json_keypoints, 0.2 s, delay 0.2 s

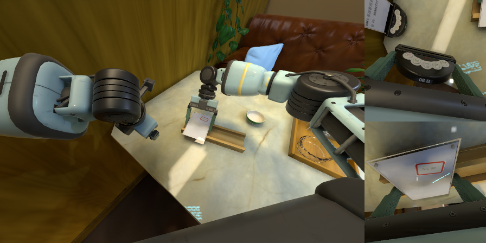R 556 -158 32, -45 30 -84, -55 -83 0, 98. L 501 65 142, 46 4 -89, -64 -67 -37, 107. Base. Head -12 49. Camera 225 -16 453, 65 -13 -75, -20 -98 0
{"right": {"points": [609.9, -194.0, 132.6, 588.4, -108.8, 31.8, 523.0, -207.2, 31.8]}, "left": {"points": [445.4, 59.5, 248.7, 460.1, 22.4, 119.0, 541.6, 107.4, 165.8]}, "base": [0.0, 0.0, 0.000], "head": [-0.201, 0.849]}

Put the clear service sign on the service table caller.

{"right": {"points": [607.3, -191.2, 170.6, 591.3, -106.4, 71.2, 528.0, -193.9, 65.5]}, "left": {"points": [445.3, 59.5, 249.0, 463.3, 25.7, 121.2, 538.3, 104.0, 164.3]}, "base": [0.0, -0.1, 0.000]}
